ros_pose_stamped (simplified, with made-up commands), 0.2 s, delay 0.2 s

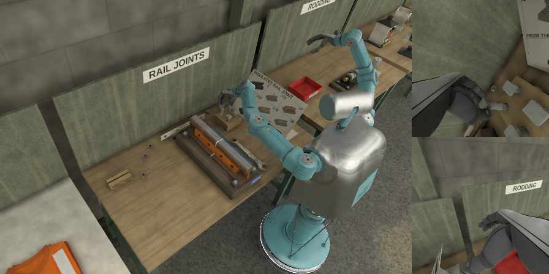R 549 -332 481, 45 54 -71, 77 -64 0, 83, tips 15 -2 124, 24 96 125, 6 96 125. L 737 113 133, 1 34 -94, -100 3 0, 21, tips 15 -29 124, 23 -65 126, 6 -65 125. Base. Camera -173 1143 1329, 48 -48 -74, -64 -76 8
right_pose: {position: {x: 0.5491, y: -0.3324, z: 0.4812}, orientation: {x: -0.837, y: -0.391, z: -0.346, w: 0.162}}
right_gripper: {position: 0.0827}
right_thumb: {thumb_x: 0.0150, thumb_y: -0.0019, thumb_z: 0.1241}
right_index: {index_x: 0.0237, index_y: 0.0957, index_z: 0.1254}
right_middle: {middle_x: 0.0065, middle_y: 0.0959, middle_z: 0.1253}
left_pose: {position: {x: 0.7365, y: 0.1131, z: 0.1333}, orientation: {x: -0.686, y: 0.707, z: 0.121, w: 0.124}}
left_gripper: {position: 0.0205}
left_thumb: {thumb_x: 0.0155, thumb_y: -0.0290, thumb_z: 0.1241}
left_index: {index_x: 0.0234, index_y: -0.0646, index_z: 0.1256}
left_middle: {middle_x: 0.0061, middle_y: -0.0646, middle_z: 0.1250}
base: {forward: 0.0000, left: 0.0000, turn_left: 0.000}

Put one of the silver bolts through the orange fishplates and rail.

right_pose: {position: {x: 0.5490, y: -0.3326, z: 0.4811}, orientation: {x: -0.838, y: -0.391, z: -0.346, w: 0.162}}
right_thumb: {thumb_x: 0.0148, thumb_y: -0.0017, thumb_z: 0.1241}
right_middle: {middle_x: 0.0064, middle_y: 0.0957, middle_z: 0.1255}
left_pose: {position: {x: 0.7360, y: 0.1134, z: 0.1541}, orientation: {x: -0.686, y: 0.707, z: 0.122, w: 0.124}}
left_gripper: {position: 0.0058}
left_thumb: {thumb_x: 0.0174, thumb_y: -0.0498, thumb_z: 0.1171}
left_index: {index_x: 0.0219, index_y: -0.0527, index_z: 0.1222}
left_middle: {middle_x: 0.0057, middle_y: -0.0548, middle_z: 0.1211}
base: {forward: 0.0000, left: 0.0002, turn_left: 0.000}
